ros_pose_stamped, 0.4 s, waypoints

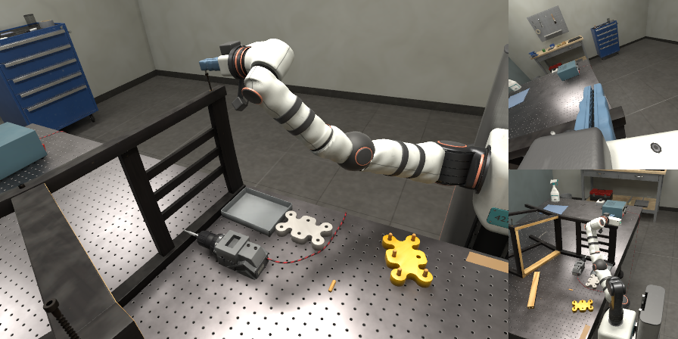R 262 -705 393, -18 -97 -16, -98 19 0, 3. Camera 876 -182 627, -68 -47 -56, -51 86 -10
pose: {position: {x: 0.2625, y: -0.7046, z: 0.3931}, orientation: {x: 0.487, y: -0.587, z: 0.413, w: 0.499}}
gripper: {position: 0.0034}

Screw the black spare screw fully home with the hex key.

pose: {position: {x: 0.2623, y: -0.7046, z: 0.3905}, orientation: {x: 0.516, y: -0.566, z: 0.440, w: 0.469}}
gripper: {position: 0.0023}
